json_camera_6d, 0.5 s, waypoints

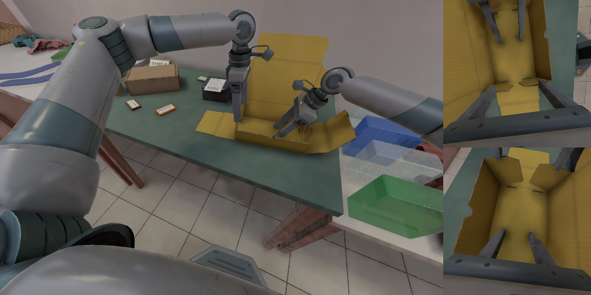R 227 -65 646, -42 50 76, 27 -73 63, 64. L 75 -151 611, 10 68 73, -28 72 -63, 117. Base. Head 17 49. Camera 465, 0 -65 -76
{"right": {"position": [0.227, -0.065, 0.646], "rotation": [-0.868, -0.467, -0.168, 0.271, -0.730, 0.628], "gripper": 0.064}, "left": {"position": [0.075, -0.151, 0.611], "rotation": [0.956, 0.138, -0.259, -0.276, 0.723, -0.633], "gripper": 0.117}, "base": [0.000, 0.000, 0.000], "head": [0.301, 0.859]}

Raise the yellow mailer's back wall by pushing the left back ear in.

{"right": {"position": [0.226, -0.053, 0.660], "rotation": [-0.869, -0.470, -0.153, 0.282, -0.726, 0.628], "gripper": 0.064}, "left": {"position": [0.078, -0.146, 0.620], "rotation": [0.955, 0.137, -0.263, -0.279, 0.717, -0.639], "gripper": 0.084}, "base": [0.001, 0.000, 0.000], "head": [0.300, 0.859]}
